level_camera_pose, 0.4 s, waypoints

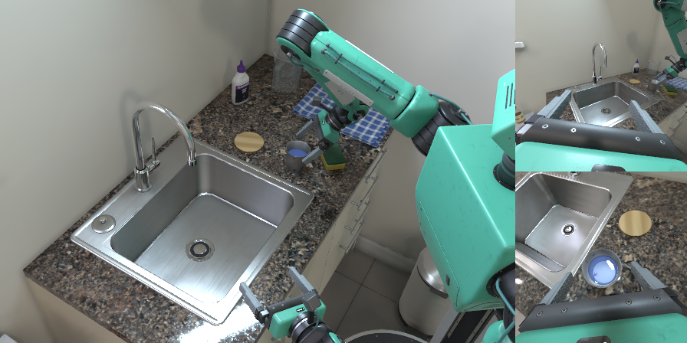R 204 1118 1220, -63 77 -7, -10 1 99, 110. L 75 937 608, -49 14 86, 86 20 46, 110. Camera 1207, 4 71 70, 100 -5 0
R551780555437577493490501599110 L519734402451514586586520546110

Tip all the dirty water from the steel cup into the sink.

R546786555
